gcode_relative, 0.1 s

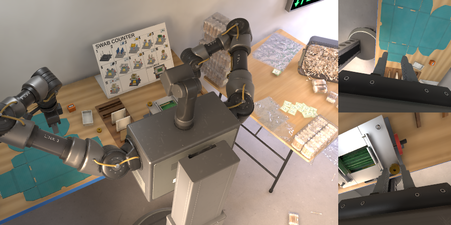R 404 -265 136, 0 0 -100, -11 -99 0, 28. L 410 370 311, 0 0 -100, 100 -3 0, 32. Base. Camera -602 486 1557, 54 -35 -77, -49 -87 5

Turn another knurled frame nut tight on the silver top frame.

T1 G91 G1 X-0.2 Y0.2 Z0.4 A0.0 B0.0 C12.0 S28.1
